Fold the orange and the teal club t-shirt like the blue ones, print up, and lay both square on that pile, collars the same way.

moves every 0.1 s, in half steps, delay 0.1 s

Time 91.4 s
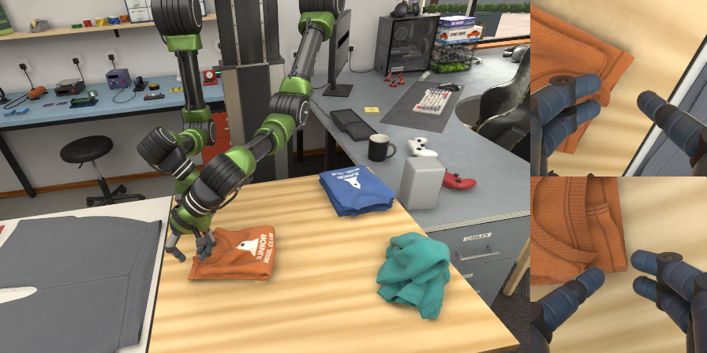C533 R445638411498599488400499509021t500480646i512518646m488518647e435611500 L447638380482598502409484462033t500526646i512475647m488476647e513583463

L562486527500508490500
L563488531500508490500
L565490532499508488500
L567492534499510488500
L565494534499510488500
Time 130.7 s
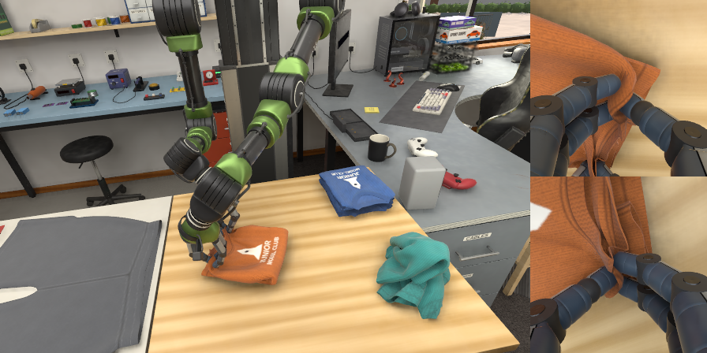C533 R462646411511598483406515531000t500491646i512504646m488505648e435611510 L457645381507599511400507498000t500505646i512493647m488495648e508565450

R499506502 L497508505498486511500
hold
hold
L503500503
hold
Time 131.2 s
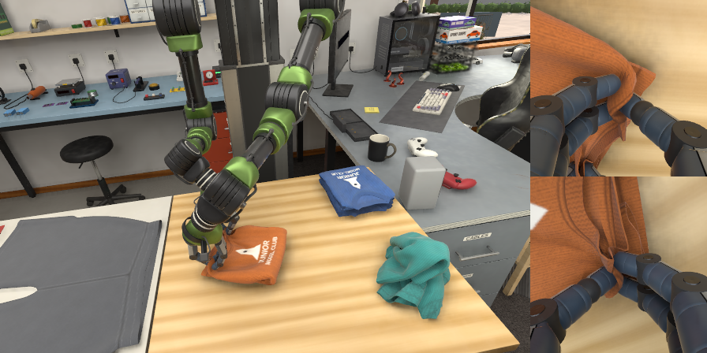C533 R462647411509598484406514531000t500491646i512504646m488505648e435611510 L456647382499599511401500489000t500505646i512493647m488495648e511572454

hold
hold
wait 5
R499498502499500502500t500524486i500484491m500481489 L499498502t500477486i500519490m500519490
Rt500509494i500497497m500495495 L497498503499500502500t500493494i500506495m500505495
R497498503500500502500t500494499i500511500m500510498 L495496503t500510499i500492499m500491499
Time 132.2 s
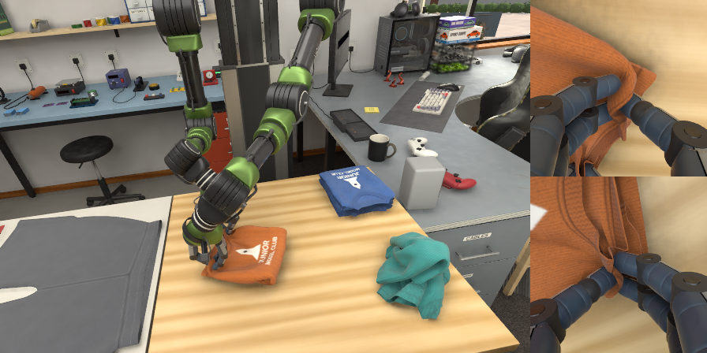C533 R461647411509598484406513531000t500491646i512504646m488505648e435611510 L456647382499599511401500489000t500505646i512493647m488494648e511572454

R495498503500500502500t500489500i500515501m500514499 L497496505499498504500t500515500i500488500m500486500
R495498503501500504500t500487501i500516501m500514500 L497496505t500517501i500487501m500485501
R495496503501500504500i500510501 L497496505t500510500i500492500m500491500
R497496503501500504500t500497500i500503500m500503500 L497494503499498502500t500503500i500497500m500497500
R497494503501500504500 L495492503499496504500
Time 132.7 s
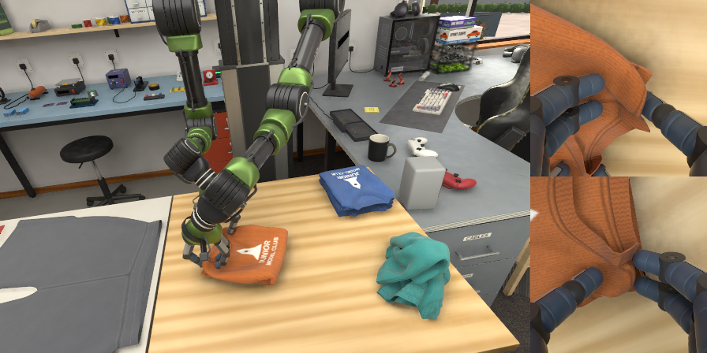C533 R460647411507599484406512531025t500479645i512520647m488520646e435611510 L455647382497599510401498488024t500521645i512481647m488480647e511573455

R497492503501500504500t500503499i500498499m500498499 L497492503499496504500m500501500
R497488503501500504500t500506499i500495499m500495499 L497490503499496506500
R497484503501502504500t500509497i500493498m500493498 L497486505499494504500
R499482502501502506500t500500501i500499500m500500501 L497482505499492504500
R499478504t500496501i500503501m500503501 L499480504499492504500
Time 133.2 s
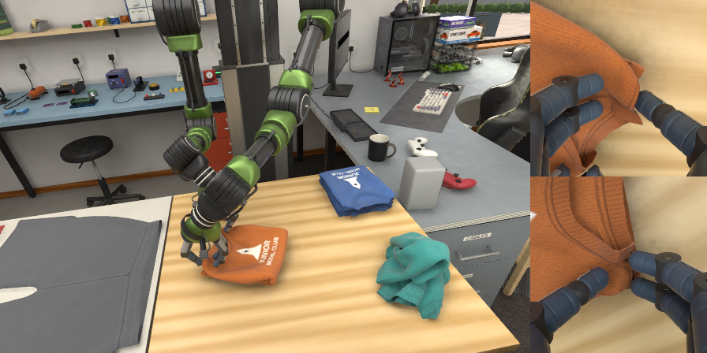C533 R459645411504599485406509532013t500485643i512515645m488515645e435611510 L454645382494599510401495485023t500521645i512480647m488481647e512575456

R499476504 L501476504499494504500
R501474506502502501500t500497501 L507476503499494502500
R504472509 L513470501
R509468512504504499500 L520468499500496500500
R512466516504506499500 L529466500498496500500
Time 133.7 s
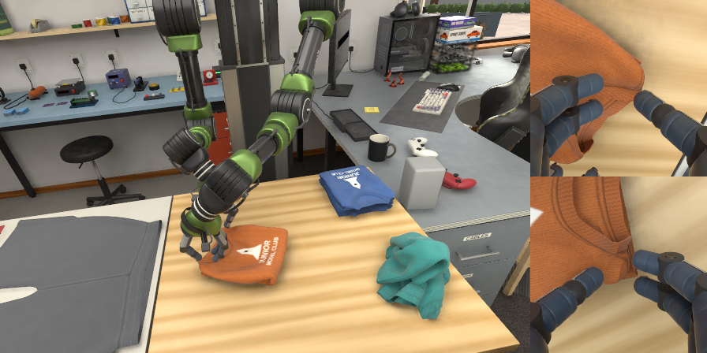C533 R459641412502599486406507533022t500480646i512519646m488519646e435611508 L454640382491599508402493480023t500521645i512480647m488481647e514579459

R514462517504510499500 L534462498498496500500
R515464519504510499500 L537462500498496499500
R511472514 L529472501
R506484509502504500500
hold
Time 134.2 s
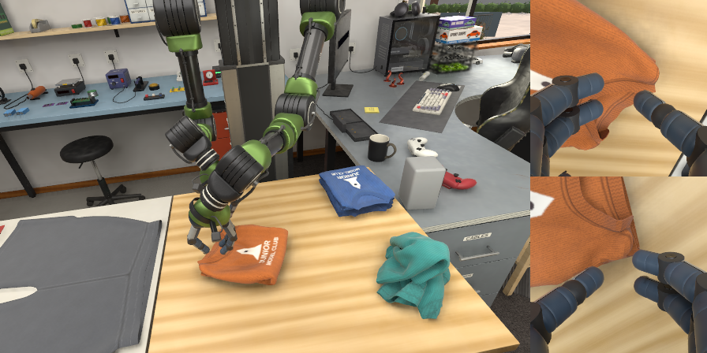C533 R461634415502599489408507538023t500480646i512519647m488519646e435611508 L461634382492599507403493478023t500521645i512480647m488481647e517583461

L502498501
hold
hold
R497498507500500498500t500494500i500507500m500507500 L512498506498508500500t500508500i500492500m500491500
R493498512 L520498508498518499500t500517500i500484500m500483500
R488498517501498496500 L531498511498528499500t500524500i500476500m500476500
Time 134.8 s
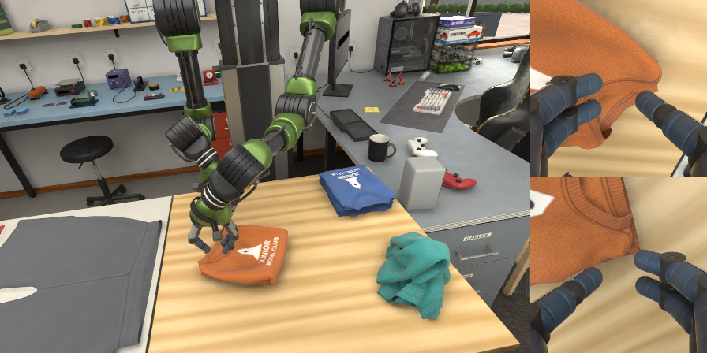C533 R461634416503599489408507539028t500477646i512522647m488522646e435611508 L461634382492599507402494480030t500524646i512477647m488477647e517583461

R483498523501496496500i500502500m500502500 L536498514497532497500t500527500i500473500m500473500
R479498525501496496500t500499500 L539498516497536497500
R476500528501496494500 L539500516497538497500
R475500533503496493500 L541500517497540497500
R473500533503496493500 L541502519497540497500
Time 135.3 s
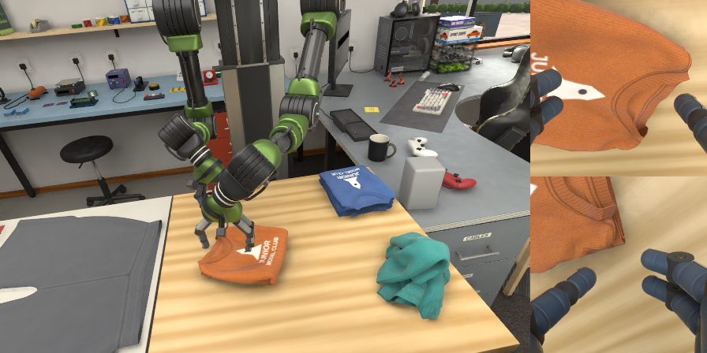C533 R457634420507599490408510537035t500474646i512525647m488526646e435611512 L469634384496600506400496504088t500554646i512448647m488448647e520584461

R471498535503496493500 L539502520497540497500
R471498535503496493500 L535502519497540497500
R471498533503496493500 L533504519495540497500
R472498531503496493500 L529506520496540499500
R476498530503496493500 L526510523496540499500
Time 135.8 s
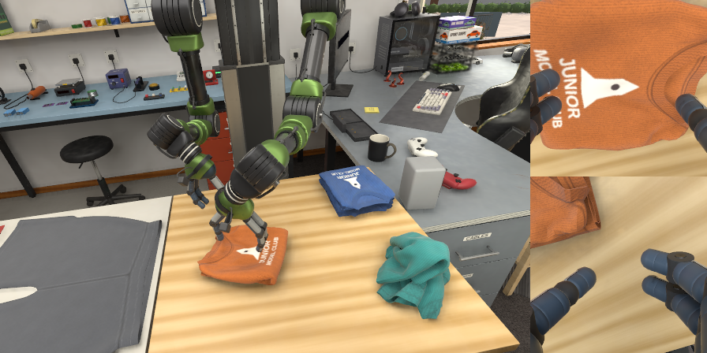C533 R451634427512599492407514534035t500474646i512525647m488526646e437611518 L476635387500600504405498532090t500554646i512447647m488447647e522585461

R478498528503496495500 L524514525496540499500
R483500523 L520520526496536499500
R486500518501498498500 L518524523496532501500
R491500512 L512524518496524501500
L509526512498516500500
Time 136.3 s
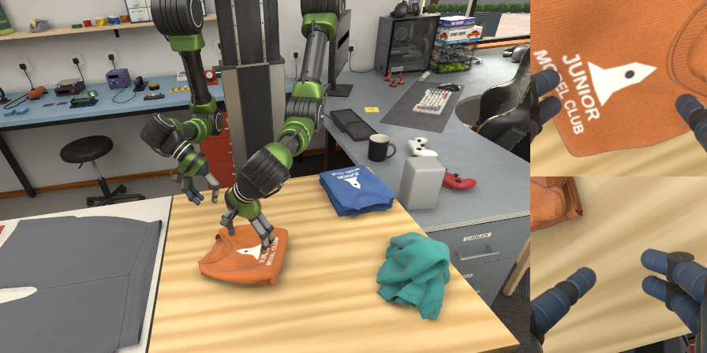C533 R447634431516599493407517533035t500474646i512525647m488526646e438610520 L480638392500600501417500555090t500554646i512447647m488447647e524587463

L506524507
L503522503
L502520501
L500520502
L500520502
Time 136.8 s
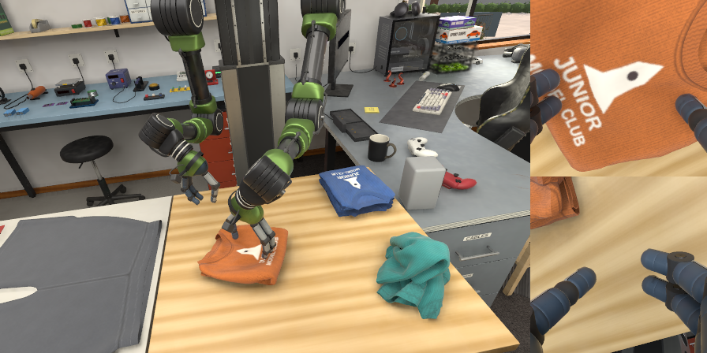C533 R447634432516599494407517532035t500474646i512525647m488526646e439610521 L481643393500600500420500559090t500554646i512447647m488447647e524588464

L500518502
L502516501
L502516501
L502514501
L500512502
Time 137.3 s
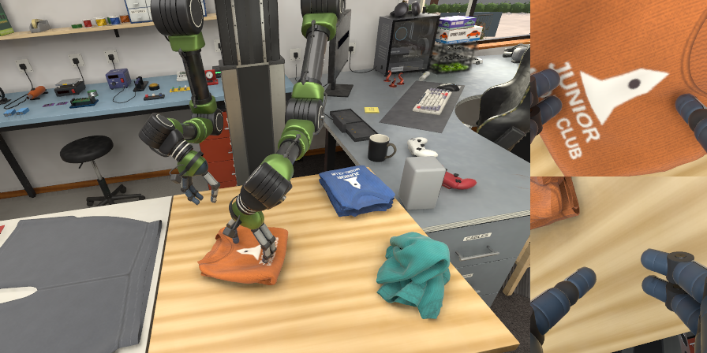C533 R447634432516599494407517532035t500474646i512525647m488526646e439610521 L481647393500600500419500559090t500554646i512447647m488447647e524588464

hold
L501504504
hold
hold
hold
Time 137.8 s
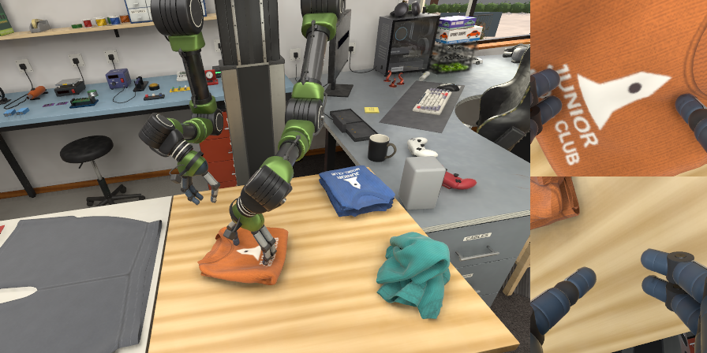C533 R447634432516599494407517532035t500474646i512525647m488526646e439610521 L481649393500600500419500559090t500554646i512447647m488447647e524588464

L502500501
L502502501
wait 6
L500502502498500499500
L500504502i500499499
L500504502497502497500
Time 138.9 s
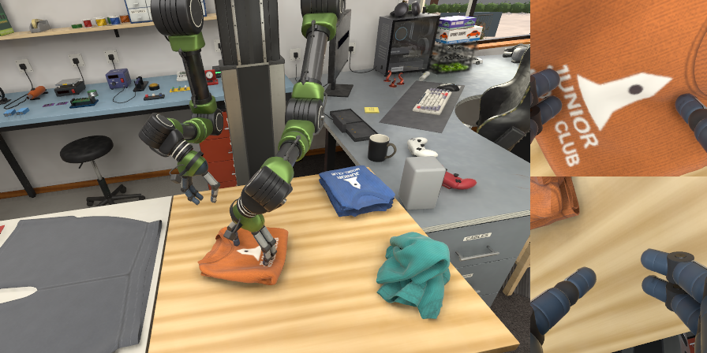C533 R447634432516599494407517532035t500474646i512525647m488526646e439610521 L481649393500600500419500559090t500554646i512447647m488447647e524588464

hold
hold
L500498502500500500500
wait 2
Li500500501
hold
Li500501501
hold
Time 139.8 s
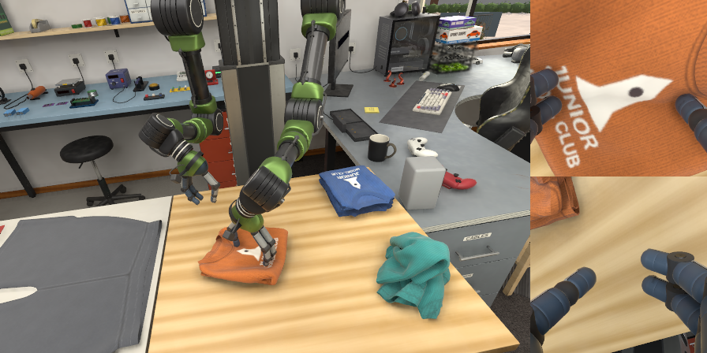C533 R447634432516599494407517532035t500474646i512525647m488526646e439610521 L481650392502600499420502560090t500554646i512447647m488447647e523588464

hold
L503500505500496500500
L506500507500492500500
L509500510500488500500
L509498512500486500500
L509498512500484500500
L509498514500482502500
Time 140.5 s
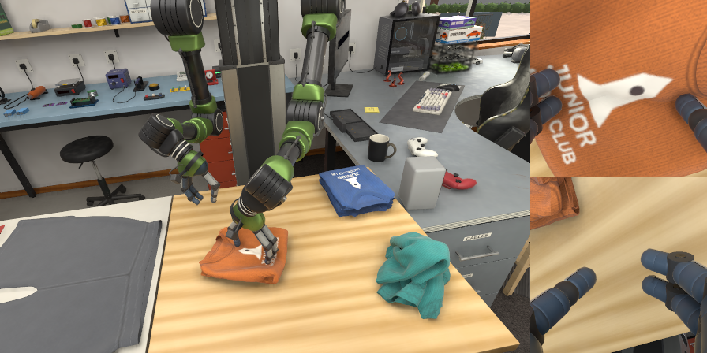C533 R447634432516599494407517532035t500474646i512525647m488526646e439610521 L482650394502600499416502554090t500554646i512447647m488447647e524589466

L511498512500480502500
L511500514500480500500i500500499
L513500513500480500500
L513500513500480500500
L513498513498480500500
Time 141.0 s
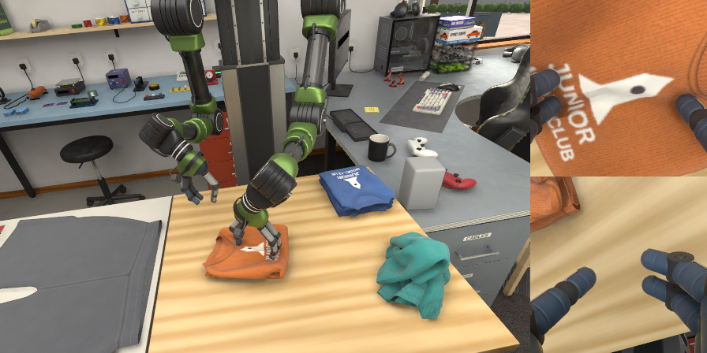C533 R447634432516599494407517532035t500474646i512525647m488526646e439610521 L484650396502600500410502543090t500554646i512448646m488447647e527593470

L511498514498478500500i500499500
L512500516500478500500
L514498515500476500500
L514500515500476500500
L514498515500476500500
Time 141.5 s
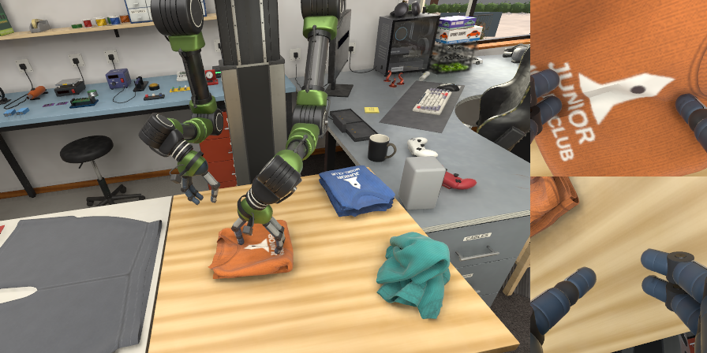C533 R447634432516599494407517532035t500474646i512525647m488526646e439610521 L486650399502600500404502528090t500554646i512447646m488447647e529597475

L514500517500476500500
L514498515500476500500i500499501
L511500514500482500500
hold
hold
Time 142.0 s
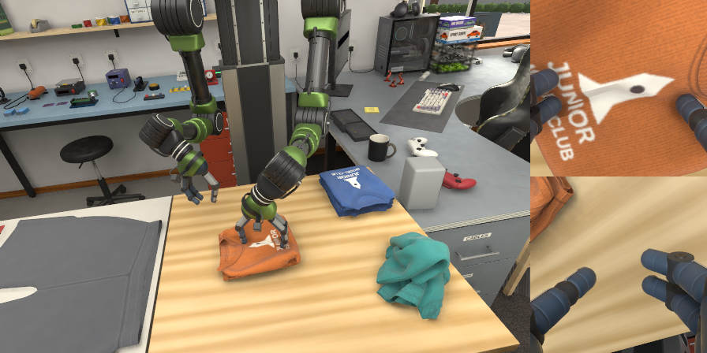C533 R447634432516599494407517532035t500474646i512525647m488526646e439610521 L489650401502600500401502512090t500554646i512447647m488447647e531601481

hold
hold
hold
L500498502
hold
hold
Li500500499
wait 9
Li500501501
hold
hold
hold
hold
hold
hold
hold
hold
Li500500499
hold
hold
Li500499500
hold
hold
hold
hold
hold
hold
hold
hold
Li500500501
hold
hold
hold
hold
hold
hold
hold
Li500501499
hold
hold
hold
Li500499500
hold
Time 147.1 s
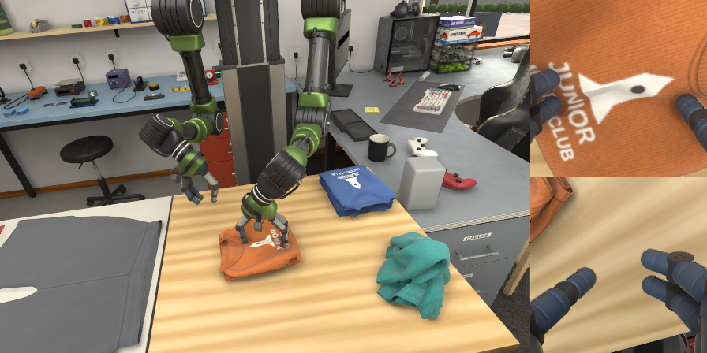C533 R447634432516599494407517532035t500474646i512525647m488526646e439610521 L489650401502600500401502512090t500554646i512447646m488447647e532601481

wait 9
Li500500501
L500500502500498500500
L506500507500492500500
L509502512500484500500
L514502515498478500500
L514500517498474500500
L514500517500474500500
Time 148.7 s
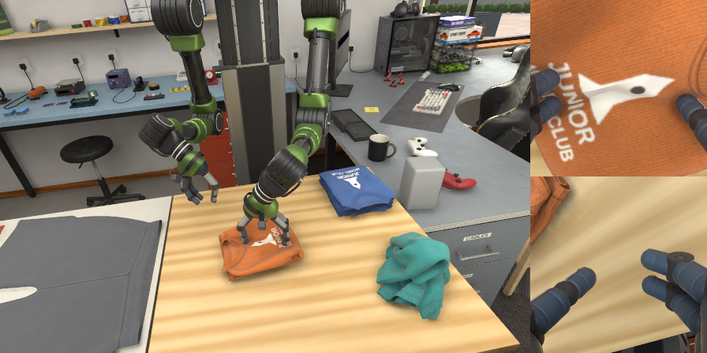C533 R447634432516599494407517532035t500474646i512525647m488526646e439610521 L490650403502600500400502503090t500554646i512447647m488447647e532602484

L514500517500474500500i500499499
L514500517500474500500
L516500517500474500500
L516500517500474500500
L514500517500474500500
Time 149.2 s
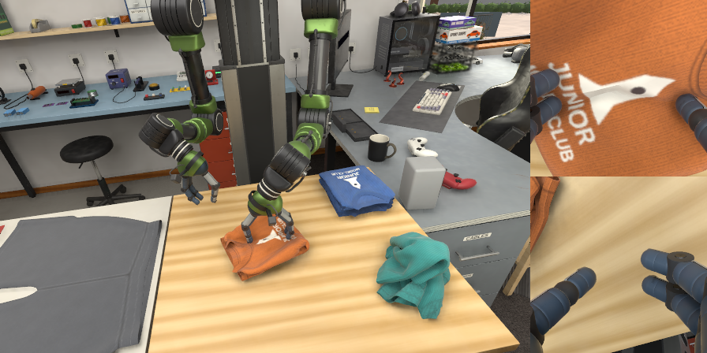C533 R447634432516599494407517532035t500474646i512525647m488526646e439610521 L493650406502600500401502485090t500554646i512447646m488447647e534605490

L514498517500474500500
L514500517500474500500
L514498515498474500500
L514500515498474500500
L514498515500476500500
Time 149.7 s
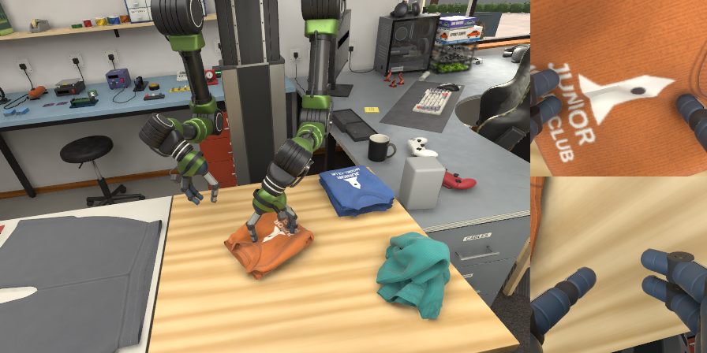C533 R447634432516599494407517532035t500474646i512525647m488526646e439610521 L496650409502600501406502467090t500554646i512447646m488447647e536607496

L514500517500476500500
L514500517500476500500
L514500515500476500500
L512500516500478500500
L511498514500478500500
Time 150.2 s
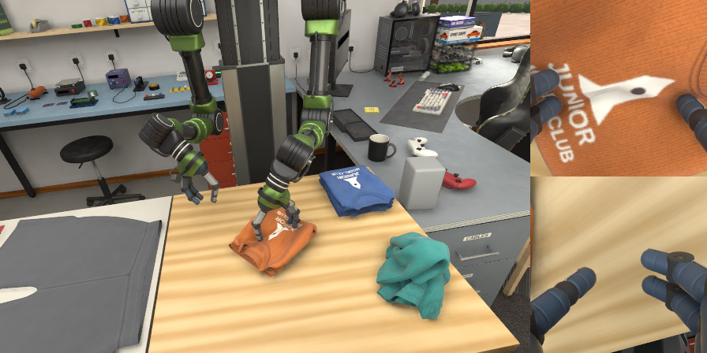C533 R447634432516599494407517532035t500474646i512525647m488526646e439610521 L498650412502600501413502451090t500554646i512447646m488447647e538609501

L512500516500478500500
L512498516500478500500i500499501
L511498514498480500500
L511498514500480500500
L511500514500480500500i500499500
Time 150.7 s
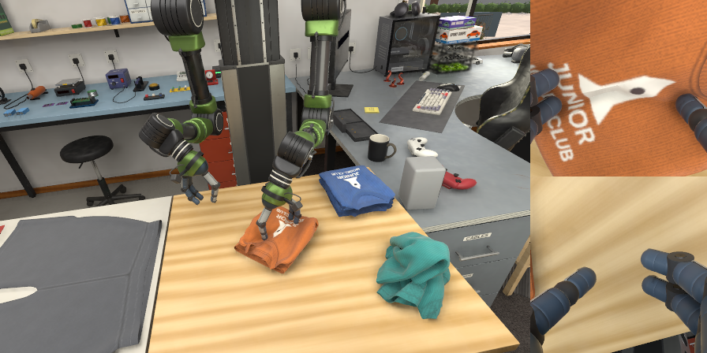C533 R447634432516599494407517532035t500474646i512525647m488526646e439610521 L501650414501600501421502439090t500554646i512447647m488447647e539610505

L511500512500482500500
L509500512500482500500
L509500512500484500500
L509500512500484500500
L509500510500486500500i500499499
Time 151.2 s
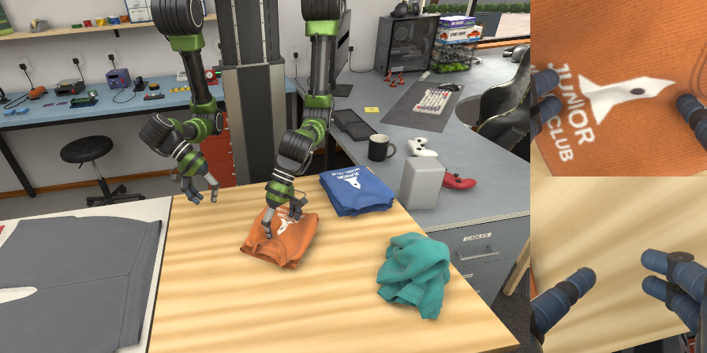C533 R447634432516599494407517532035t500474646i512525647m488526646e439610521 L503650417501600502430502429090t500554646i512447647m488447647e540610509

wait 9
Lt500499500
hold
hold
Li500499501
hold
hold
hold
R500498502 L500498502
R500490502e500492498 L500490502e500492502
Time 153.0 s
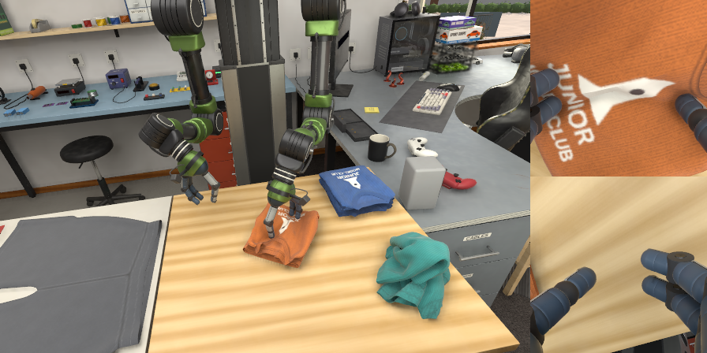C533 R447634432516599494407517532035t500474646i512525647m488526646e439610521 L503650418501600502433502426090t500554646i512447647m488447647e541610510

R500476502e500478498 L500476502e500478502
R500458502e500462498 L500460502i500499499e500462502
R500444502e499452496 L500444502t500501500i500500499e500450500
R500434502e499448494 L500434502e500446498
R500436502e499446494 L500434502e500446498
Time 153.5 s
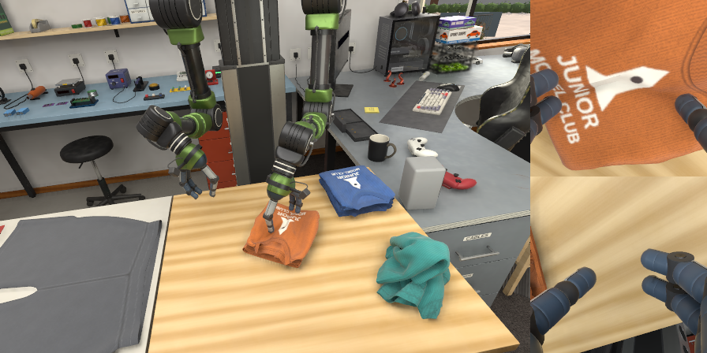C533 R447627432516599494407517532035t500474646i512525647m488526646e439605520 L503644418501600502433502426090t500554646i512447647m488447647e541606510

R502440501e499446496 L500440502e500446500
R502444501e500446498 L500444502e500446500
R500446502e500446498 L500446502e500446500
R500446502e500446500 L500446502e500446500
R501446504e500446500 L500446502e500446500
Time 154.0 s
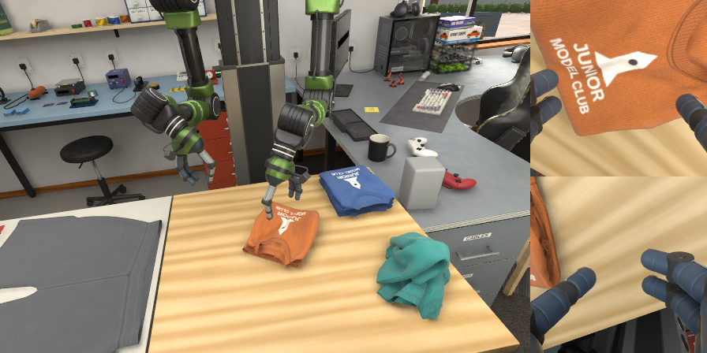C533 R447615431516599494407517532035t500474646i512525647m488526646e439594520 L503631418501600502433502426090t500554646i512447646m488447647e541595510

R501446504e500446500 L500446502e500446500
R501446504e500446500 L500446502e500446500
R500448502e500446498 L500448502e500446500
R500454502e500446502 L500454502e500446502
R500468502e500454502 L500468502e501454504
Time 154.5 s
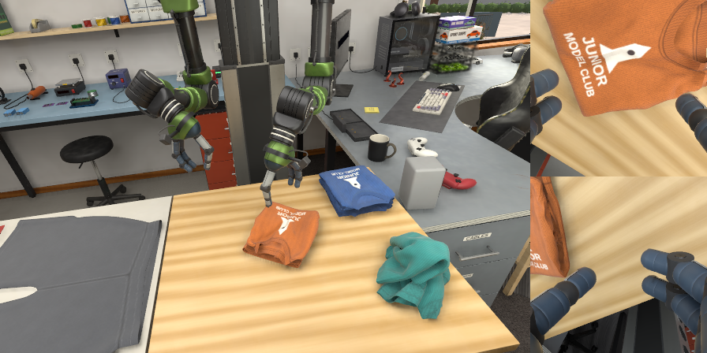C533 R447604432516599494407517532035t500474646i512525647m488526646e439583520 L503621418501600502433502426090t500554646i512447646m488447647e541584510

hold
hold
hold
hold
R510502498 L503498497498506500500t500493500i500508500m500507500
R521510493 L506502492496512501500t500488500i500513500m500511500
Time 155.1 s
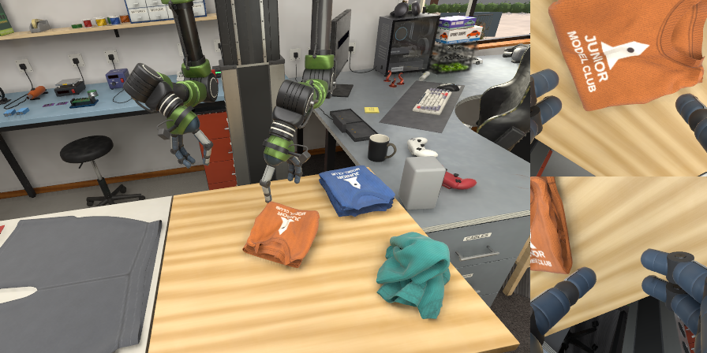C533 R447601432516599494407517532035t500474646i512525647m488526646e439578521 L503618418501600502433502426090t500554646i512447646m488447647e541578511

R534518488500502498500 L511504487497522503500t500488500i500513500m500511500
R544524486 L514508482497528505500t500488500i500512500m500511500
R549530482500504498500 L517510477495532505500t500488500i500512500m500512500
R555534481 L517512476495536505500t500488500i500512500m500512500
R561536478500504498500 L519512475496540507500t500489500i500511500m500512500
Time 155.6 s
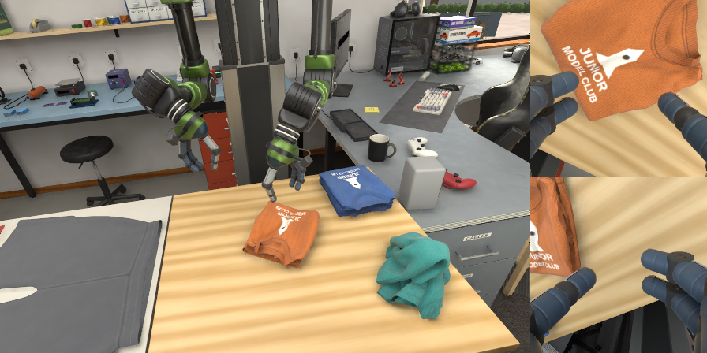C533 R453605429516598494407518533035t500474646i512525647m488526646e437578521 L505619415499600500423499436058t500538646i512463646m488462647e541578509

R562540477 L521516475496542507500t500493499i500505500m500505499
R564542477497504497500 L522518472496544509500t500497500i500502500m500503500
R564544477497504497500 L522518472496544509500t500494499i500504500m500505499
R564544477 L522520472496546509500t500486496i500510497m500511497
R562546477498504499500 L523520474496544509500t500497500i500502500m500502500
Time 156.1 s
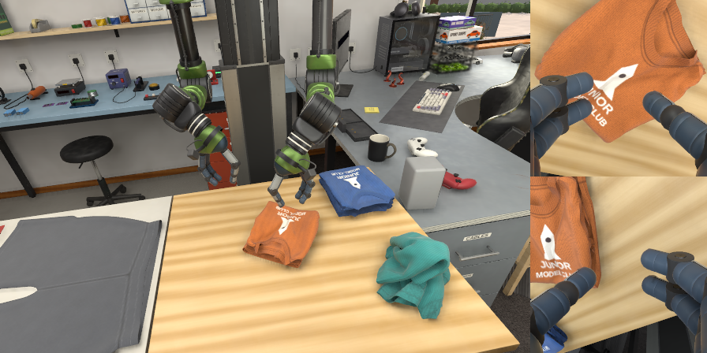C533 R466614424517598493408519536035t500474646i512525647m488526646e435578519 L509623409494600498408493461037t500527645i512473646m488473647e542577502

R557546479 L521524477498542509500t500504501
R551548482500504498500 L520524479498540509500
R544546486 L518526481499538506500i500498501
R538544487 L519526485499536506500
R528542489498502499500 L516526488499532506500
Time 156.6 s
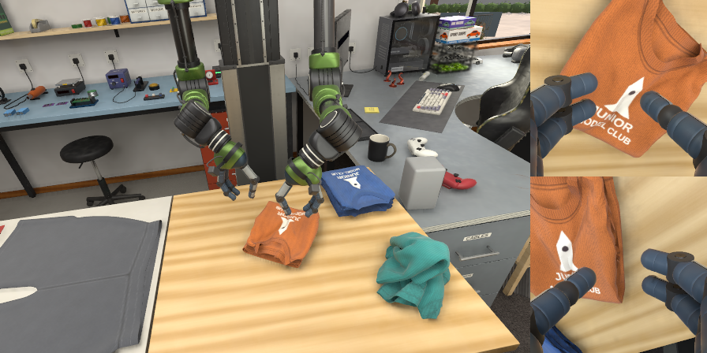C533 R477624419518598492410520538035t500473646i512525647m488526646e434578515 L513628404487599499401487490034t500526645i512475646m488475646e543574493

R523542493 L514526491499528506500
R519540494498504499500 L513526493499526506500
R517538494 L513526495501524504500
R513536495 L511526495501522504500
R512534497 L511526495501518504500
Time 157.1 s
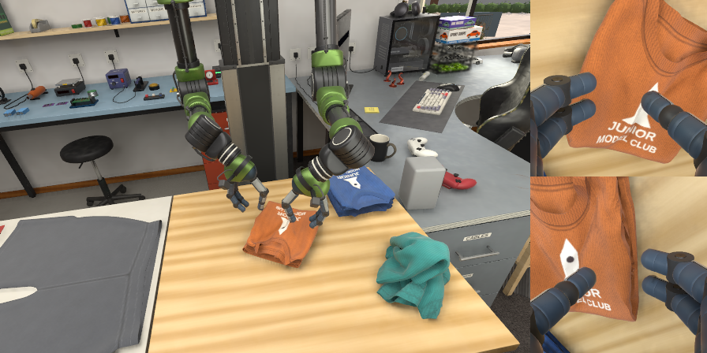C533 R482632417519598491410520539035t500473646i512525647m488526646e434579512 L516634401483598502402483511035t500527645i512475647m488475647e544571485

R510530498 L510524498501516504500
R508526498 L508522500501514504500
R506522499500502500500 L506520501500510502500
R502520501 L504518501500508502500
R502516501 L504516501500506500500
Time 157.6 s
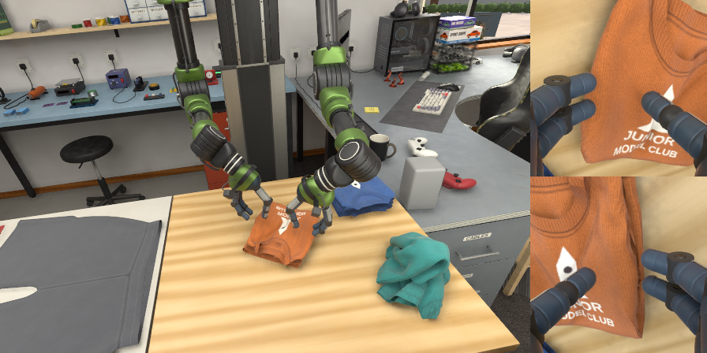C533 R484639416519598491411521540035t500474646i512525647m488526646e434579511 L518639401480598505404480521035t500527645i512475647m488475647e545568479

R500514502 L502512501
L502506501500504500500
L500502502
hold
hold
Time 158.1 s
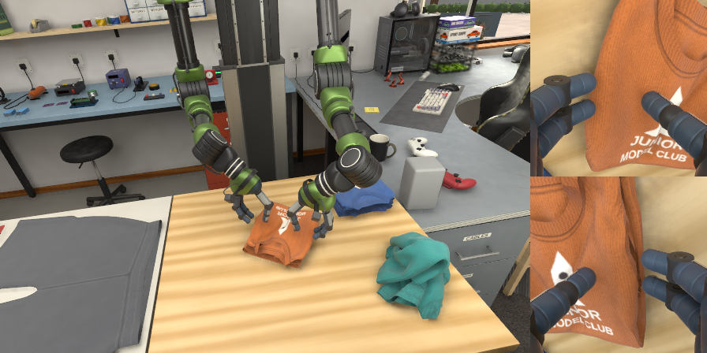C533 R485642416519598491411521540035t500474646i512525647m488526646e434579510 L519641400480598505405480525035t500527645i512475647m488475647e545567476

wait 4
L499498502
hold
hold
R500504502 L499502502
R500508502 L499508502
R500514502 L499514502
R499516502 L500516502
R499520502 L500520502
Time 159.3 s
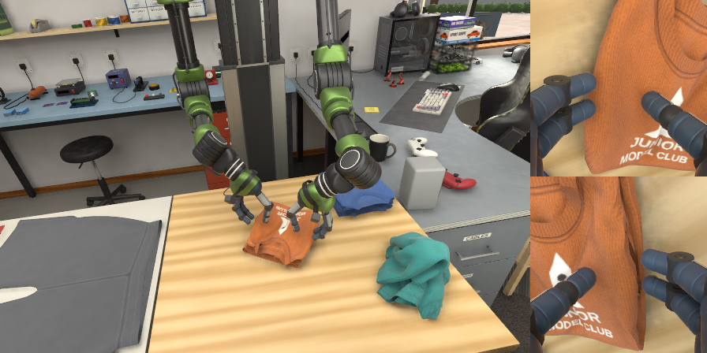C533 R485643416519598491411521540035t500474646i512525647m488526646e434579510 L518643401480598506405479525035t500527645i512475647m488475647e545567476

R499522502 L499522502
R500524502 L499524502
R500526502 L499524502
R500524502 L499524502
R499522502 L499522502
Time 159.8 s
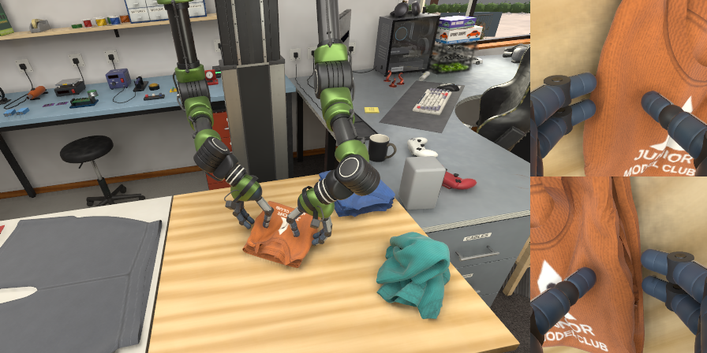C533 R485647416519598491411521540035t500474646i512525647m488526646e434579509 L518647401480598506405479525035t500527645i512475647m488475647e545565474

R499516502 L499518502
R499514502 L499512502
L499506502
R500504502
L500500502
